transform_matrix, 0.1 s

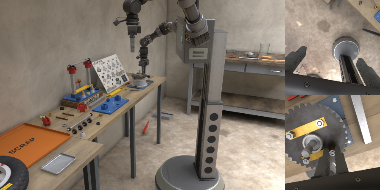R 357 -628 125, 0 0 -100, -57 -82 0, 12. L 449 373 540, 0 0 -100, 0 -100 0, 110. Base. Camera 434 1746 785, -3 -94 -35, -100 3 0
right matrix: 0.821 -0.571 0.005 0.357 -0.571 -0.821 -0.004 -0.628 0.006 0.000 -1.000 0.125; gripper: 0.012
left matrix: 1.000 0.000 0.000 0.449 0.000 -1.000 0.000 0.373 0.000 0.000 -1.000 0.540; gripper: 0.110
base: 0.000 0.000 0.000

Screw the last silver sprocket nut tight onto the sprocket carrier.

right matrix: 0.449 -0.893 0.002 0.356 -0.893 -0.449 -0.005 -0.627 0.006 0.001 -1.000 0.125; gripper: 0.000
left matrix: 1.000 0.001 -0.001 0.448 0.001 -1.000 0.000 0.374 -0.001 0.000 -1.000 0.540
